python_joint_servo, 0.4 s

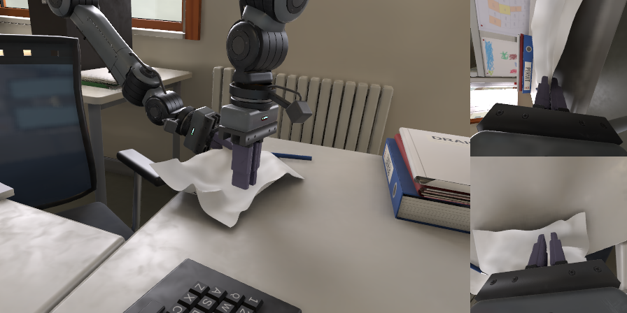R joints 60 42 -101 78 -54 -15 -10, 445 -299 49, 0 0 -100, -73 -69 0, 12. L joints 8 -4 -43 47 4 16 95, 481 -106 20, 74 -59 -31, -24 20 -95, 6. Torso joints 530. Base. Camera 304 -808 291, 22 91 -36, 98 -21 7
right.servo_j([1.046, 0.738, -1.766, 1.358, -0.950, -0.259, -0.181])
right.gripper.move(0.012)
left.servo_j([0.142, -0.076, -0.753, 0.822, 0.071, 0.271, 1.653])
left.gripper.move(0.006)
torso.move(0.530)
base.move(0.000, 0.000, 0.000)

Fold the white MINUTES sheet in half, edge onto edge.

right.servo_j([1.008, 0.693, -1.786, 1.254, -0.886, -0.232, -0.230])
right.gripper.move(0.015)
left.servo_j([0.144, -0.078, -0.753, 0.817, 0.070, 0.274, 1.653])
left.gripper.move(0.000)
